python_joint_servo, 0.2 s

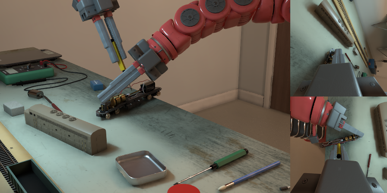R joints 62 29 -28 -4 17 -28 -96, 580 -246 964, -16 37 -91, 98 -3 -18, 10. L joints -29 9 -9 15 -47 -13 110, 653 -186 899, 79 -23 -57, 44 -45 78, 0. Torso joints 830. Camera 991 447 1140, -54 -78 -32, -82 58 -3
right.servo_j([1.077, 0.498, -0.483, -0.064, 0.299, -0.493, -1.670])
right.gripper.move(0.010)
left.servo_j([-0.500, 0.155, -0.165, 0.258, -0.828, -0.221, 1.919])
left.gripper.move(0.000)
torso.move(0.830)

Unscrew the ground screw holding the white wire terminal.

right.servo_j([1.073, 0.497, -0.481, -0.065, 0.296, -0.493, -1.670])
right.gripper.move(0.001)
left.servo_j([-0.500, 0.156, -0.164, 0.256, -0.828, -0.221, 1.923])
